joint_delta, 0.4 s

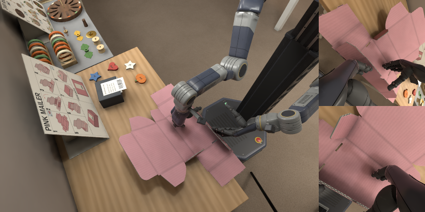R joints -41 44 33 66 -25 -108 6, 454 -22 51, -65 -7 -76, 76 3 -65, 96, tips 15 -12 123, 21 102 126, 3 105 124, -12 107 121, -28 104 102. L joints 11 -27 -4 121 45 -62 67, 364 64 100, 31 -94 -13, -59 -30 75, 96, tips 15 12 123, 22 -101 126, 4 -106 125, -12 -107 122, -28 -104 102. Torso joints 598. Base. Camera 728 247 832, -21 -44 -87, -87 50 -5

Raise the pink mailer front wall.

R510501508462502494501500t500500500i500514495m500513500r500499500 L513652488435461345706500t500500500i503490496m500500499r500500500l501500500 T499 B500500500
